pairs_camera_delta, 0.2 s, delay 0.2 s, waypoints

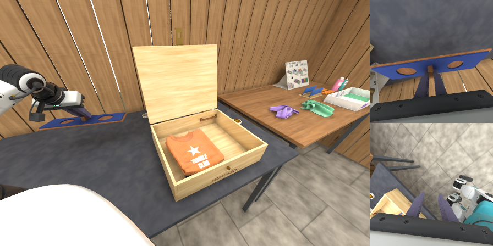R 336 197 169, -4 65 76, -46 66 -59, 46. L -460 -35 571, -13 31 94, -98 12 -17, 15. Base. Head 35 35. Camera 1300, 0 -82 -57

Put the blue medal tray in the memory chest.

R: position x=+1 y=-1 z=+0 rotation rx=+0.0 ry=-0.1 rz=+0.3 | L: position x=+76 y=+4 z=-34 rotation rx=-1.0 ry=+4.8 rz=+2.7 grip=-15 | base forward=+0 left=+0 turn_left=+0.1 | head pan=-0.4 tilt=+0.1
